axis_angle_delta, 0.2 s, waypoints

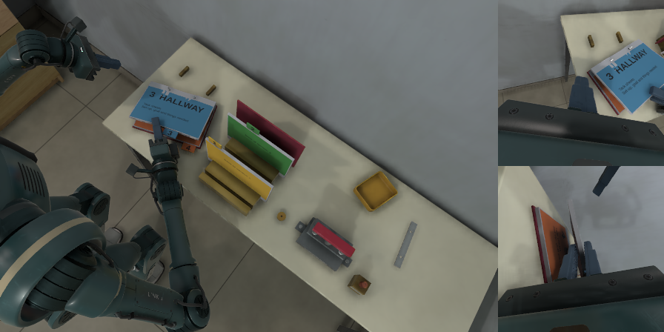R 424 -42 862, 65 76 -3, 3 1 100, 13. L 481 139 923, 62 -33 -71, -47 -89 1, 0. Base. Camera 185 -458 1755, 30 14 -94, 57 -82 6

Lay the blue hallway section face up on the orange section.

right position: 0.3 0.1 -0.8; rotation: -0.28 0.96 -0.03 14.5; gripper: 3.4
left position: 0.0 0.0 0.0; rotation: -0.39 -0.92 0.00 0.5; gripper: 0.0
base: 0.0 0.0 0.0
